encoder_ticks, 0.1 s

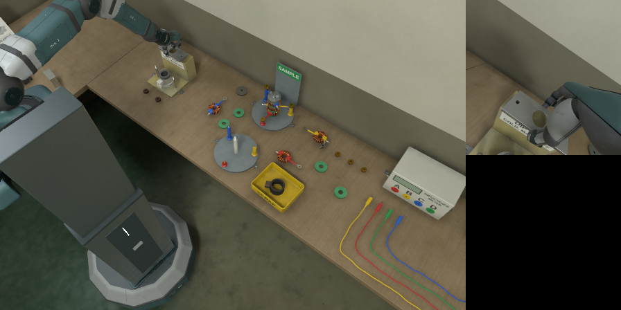R joints 76 79 68 -5 16, 254 -660 151, 17 1 -99, 3 -100 0, 32, tips 15 15 125, 15 80 125, 6 44 67. Torso joints 937. Base. Camera -831 28 1279, 39 -35 -85, -73 -68 -5
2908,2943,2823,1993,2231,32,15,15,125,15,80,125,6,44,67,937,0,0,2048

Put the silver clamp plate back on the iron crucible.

2900,2890,2952,1917,2221,17,16,33,121,16,62,122,6,44,66,937,0,0,2048
